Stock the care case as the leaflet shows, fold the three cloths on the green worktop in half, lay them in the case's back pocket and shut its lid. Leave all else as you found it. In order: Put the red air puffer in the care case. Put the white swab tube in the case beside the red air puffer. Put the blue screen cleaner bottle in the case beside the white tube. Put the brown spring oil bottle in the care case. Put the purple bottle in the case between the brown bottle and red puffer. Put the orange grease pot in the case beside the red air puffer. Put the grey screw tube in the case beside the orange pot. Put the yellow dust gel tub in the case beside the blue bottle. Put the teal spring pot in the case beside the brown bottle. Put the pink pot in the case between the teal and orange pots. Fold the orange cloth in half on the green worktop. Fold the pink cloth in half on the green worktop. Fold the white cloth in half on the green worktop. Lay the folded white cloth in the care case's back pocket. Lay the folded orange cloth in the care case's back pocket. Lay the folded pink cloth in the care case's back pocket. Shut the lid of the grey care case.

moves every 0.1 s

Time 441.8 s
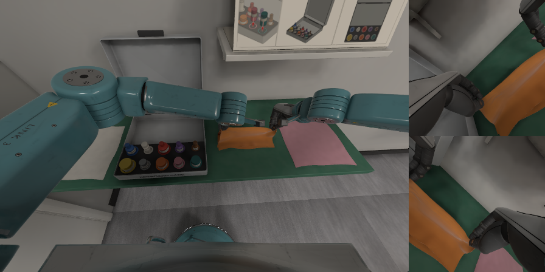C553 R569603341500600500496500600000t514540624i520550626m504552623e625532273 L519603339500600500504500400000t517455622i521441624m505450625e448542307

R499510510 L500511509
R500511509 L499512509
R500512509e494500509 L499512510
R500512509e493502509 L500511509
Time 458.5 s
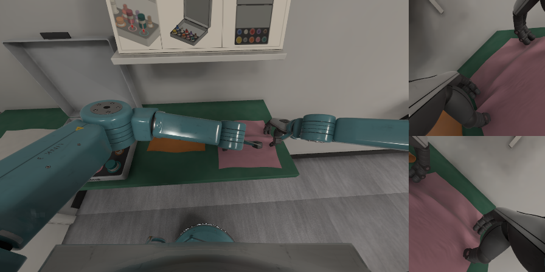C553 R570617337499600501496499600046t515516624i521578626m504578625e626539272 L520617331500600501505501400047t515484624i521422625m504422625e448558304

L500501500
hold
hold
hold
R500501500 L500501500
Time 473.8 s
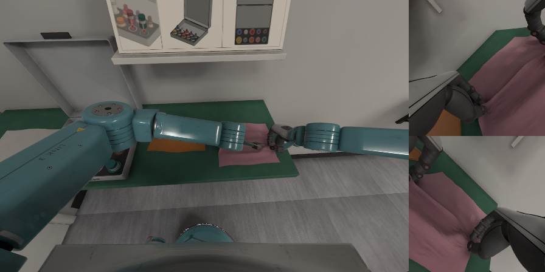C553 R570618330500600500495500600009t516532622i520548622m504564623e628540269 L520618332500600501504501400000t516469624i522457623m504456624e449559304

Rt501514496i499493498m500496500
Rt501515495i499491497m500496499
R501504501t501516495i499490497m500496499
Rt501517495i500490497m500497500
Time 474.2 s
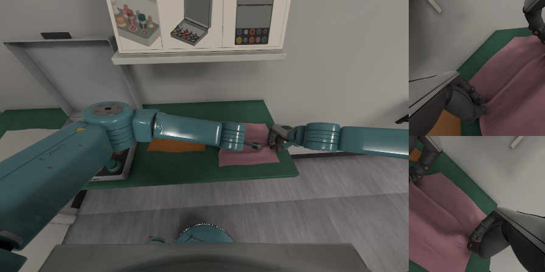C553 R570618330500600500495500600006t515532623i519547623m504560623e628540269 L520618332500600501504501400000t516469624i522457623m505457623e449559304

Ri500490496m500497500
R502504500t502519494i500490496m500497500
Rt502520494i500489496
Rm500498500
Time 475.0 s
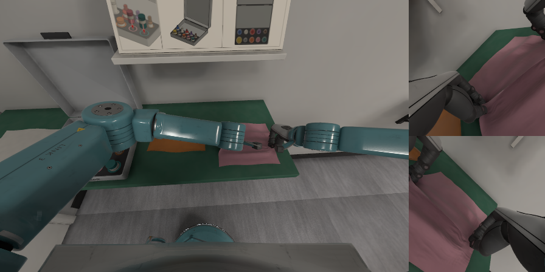C553 R570618330500600500495500600000t512538623i520544623m504553622e628540269 L520618332500600501504501400000t516469624i522457623m505457623e449559304

Ri499489495
Rm500499500
R501500501t505517494m500498500 L500501500
R501497501 L500498500
R501493502i498490495 L500494499
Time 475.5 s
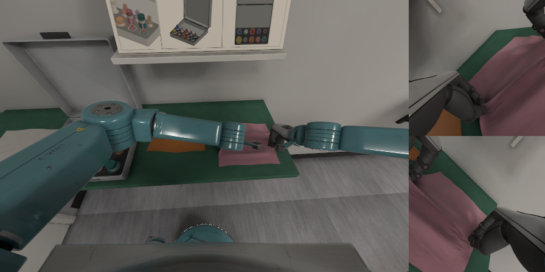C553 R570617330500600500496500600000t512541622i521543623m504551623e628540269 L520617331500600501504501400000t516469624i522456623m505458623e449558303

R500490502 L500490498500499500500
R500488502t505516494 L500488498
R500488502 L500489498
R500490501m500498499 L500490498
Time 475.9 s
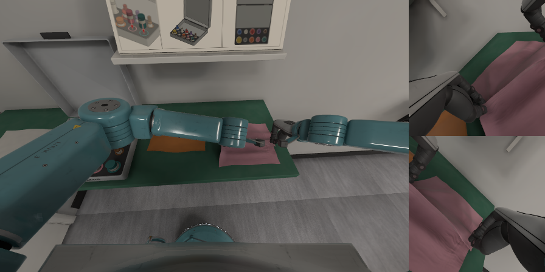C553 R570612331500600500496500600000t511541622i520544623m504552623e628538268 L520612330500600501505501400000t516469624i522456623m505458623e448557304

R500495500
Ri499493496
L500501501499500500500
Rt506512496i500493497m500499500
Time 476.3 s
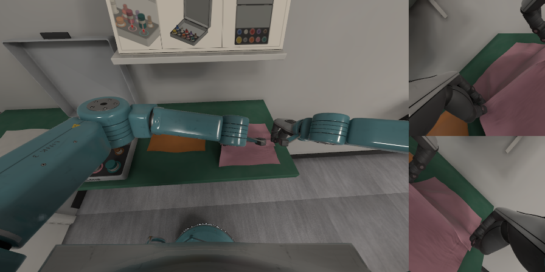C553 R570611331500600500496500600000t510542622i518547624m504551623e628538268 L520611330500600500505500400000t516469624i522456623m505458623e448556304

Rt505503499i503498499m500502501 L499500500
Rt504497501i503501501m500504502
Ri501502500
R500500500
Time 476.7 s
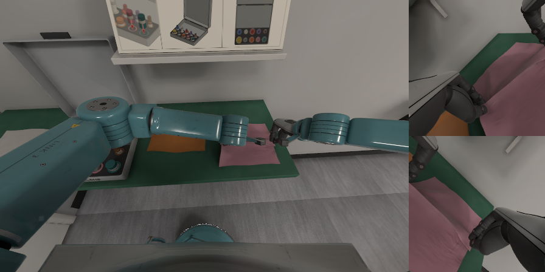C553 R570611331500600500496500600000t513539623i521549625m504555625e628538268 L520611330500600500505500400000t516469624i522456623m505458623e448556304

Rt502499500i500501500 L500500500
Rt501493501i501508502m500506501 L500498500
Rt501482502i502520503m500515501 L500496501
R499499501t501476501i500531501m500520500 L500494501
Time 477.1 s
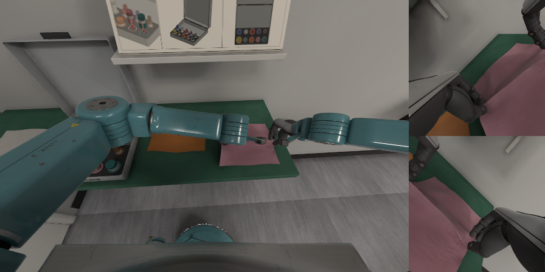C553 R570611331500600500496500600021t514528625i523562627m504565626e628538268 L520610330500600500505500400000t516469624i522456623m505458623e448556304

R498499501t501481500i499522499 L500493501
R498499501i498512498m500512500 L500493501
R498499500m500506500 L500493502
R498499500 L500493502
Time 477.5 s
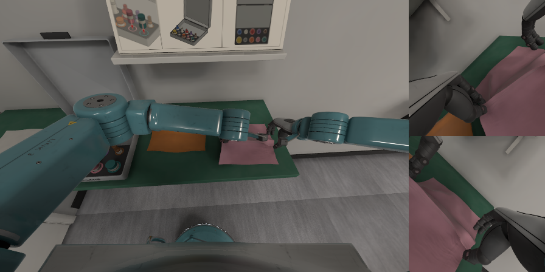C553 R569611331500600500496500600051t515513624i521580626m504580625e628537268 L520607331500600500505500400000t516469624i522456623m505458623e448554305

R498499501 L500493502
R498499501 L500493501
L500493501
R499499500 L500494501
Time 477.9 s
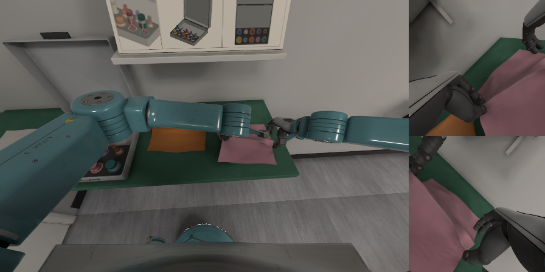C553 R568610331500600500496500600052t515513624i521580625m504580625e628537269 L520604332500600500505500400000t516469624i522456623m505458623e448553305

L500496501
R499500500 L500498500
hold
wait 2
R500503500
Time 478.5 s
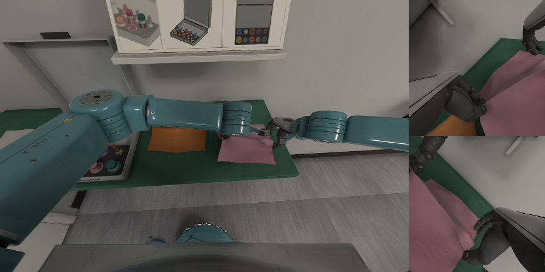C553 R568610331500600500496500600052t515513624i521580625m504580625e627537269 L520603332500600500505500400000t516469624i522456623m505458623e448552305

R499505500
R499508500
R499510499
R498511499
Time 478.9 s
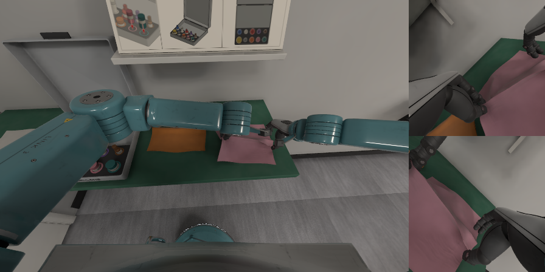C553 R568613331500600500495500600052t515513624i521580625m504580625e627539270 L520603332500600500505500400000t516469624i522456623m505458623e448552305

R498511500
R499509500
R499505500
hold
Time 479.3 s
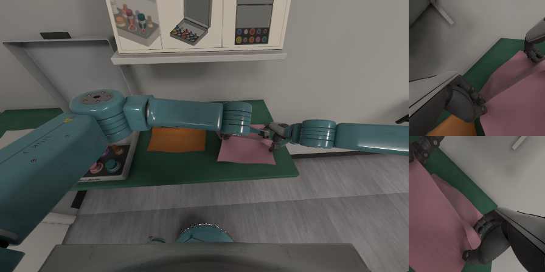C553 R567617331500600500496500600052t515513624i521580625m504580625e626540271 L520603332500600500505500400000t516469624i522456623m505458623e448552305

hold
hold
R500501500
R500502500
R500502500
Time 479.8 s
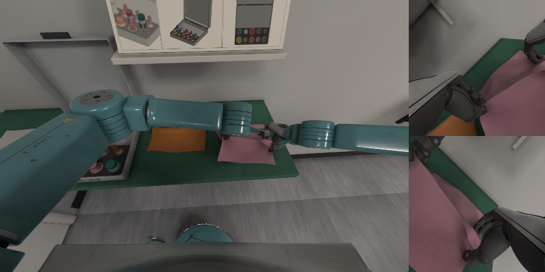C553 R567618331500600500496500600052t515513624i521580625m504580625e626540271 L520603332500600500505500400000t516469624i522456623m505458623e448552305

R500502500
hold
R500502500
hold
Ri500501500m501501500
R501502499500500500500
Rt500501501
R500502500
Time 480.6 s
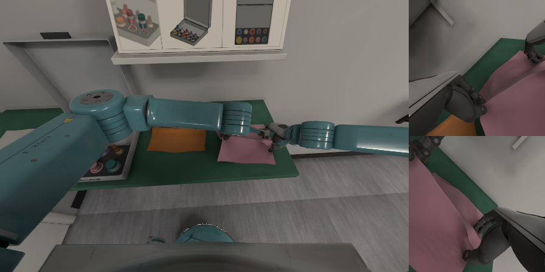C553 R567618331500600501496499600052t515513624i521580625m504580625e626541271 L520603332500600500505500400000t516469624i522456623m505458623e448552305

hold
hold
hold
Rt501497500i500504500m500504501
Rt501490499i500509500m499511500
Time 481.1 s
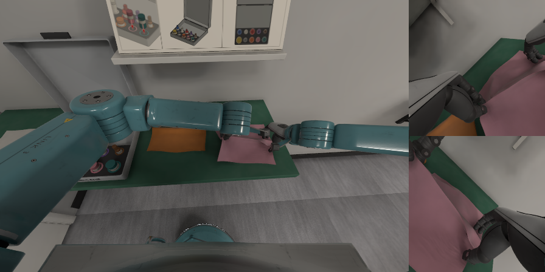C553 R567618331500600500496500600053t515513625i521581625m505581625e626541272 L520603332500600500505500400000t516469624i522456623m505458623e448552305

Rt501483499i500513500m499518500
Rt501481499m499518499
Rt500485498i500507499m500514499
Rt500491498m500510499
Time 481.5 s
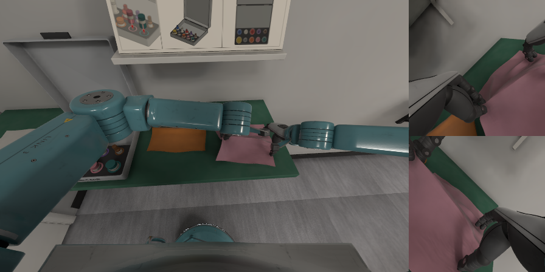C553 R567618331500600501496499600086t516495624i521594625m504598625e626541272 L520603332500600500505500400000t516469624i522456623m505458623e448552305

Rt500499500i501500500m500502500
R501502500t500509502i500495501m500495501
Rt500515502i500492501m500492501
Rt500518502i499491501m500491501
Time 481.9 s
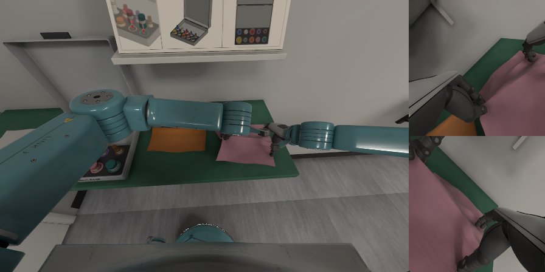C553 R567618331500600501495499600083t515497624i521591626m504598625e626541271 L520603332500600500505500400000t516469624i522456623m505458623e448552305

R500503500t500515501
Rt500511500m500494500
R501503500t500506500i500499500m500496500
Rt500504500i500500499
R501502500m500497500
Rt500502500
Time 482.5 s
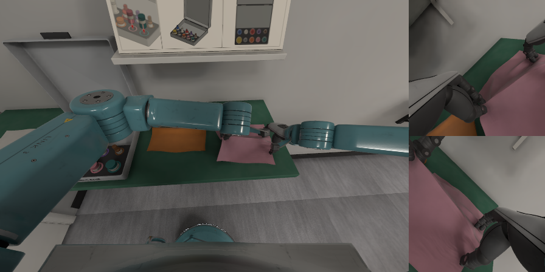C553 R567618331500600500495500600070t515504625i521586625m504592625e626541271 L520603332500600500505500400000t516469624i522456623m505458623e448552305

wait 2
R500500500t500503500m500497500
R500499500t500510500i500495500m500495500
Rt501518499i500490500m500492500
Rt501522498i500486499m500491499
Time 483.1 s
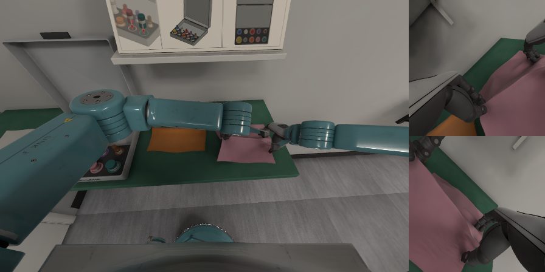C553 R567617331500600500496500600057t515513624i521582625m504587625e626541271 L520603332500600500505500400000t516469624i522456623m505458623e448552305

Rt501520497i500486498m500489499
Rt501516497i500487498m500489499
Rt501512497i500489498m500489499
Rt500509498i500491499m500491500
